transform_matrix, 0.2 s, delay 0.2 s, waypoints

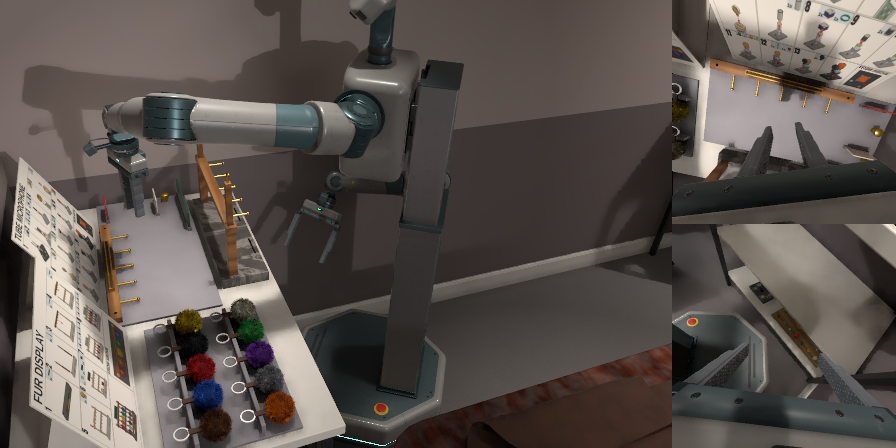R 261 -65 642, 24 54 -80, 96 -22 14, 128. L 631 314 967, 0 0 -100, 84 -54 0, 42. Base. Camera -170 1527 1828, 17 -82 -54, -97 -23 5
right matrix: 0.101 0.965 0.243 0.261 0.809 -0.222 0.545 -0.065 0.580 0.141 -0.803 0.642; gripper: 0.128
left matrix: 0.544 0.839 -0.003 0.631 0.839 -0.544 0.001 0.314 -0.001 -0.003 -1.000 0.967; gripper: 0.042
base: 0.000 0.000 0.000

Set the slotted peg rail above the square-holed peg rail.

right matrix: 0.101 0.964 0.244 0.260 0.803 -0.224 0.552 -0.065 0.588 0.140 -0.797 0.642
left matrix: -0.066 0.998 0.003 0.674 0.998 0.066 0.002 0.344 0.002 0.003 -1.000 0.921
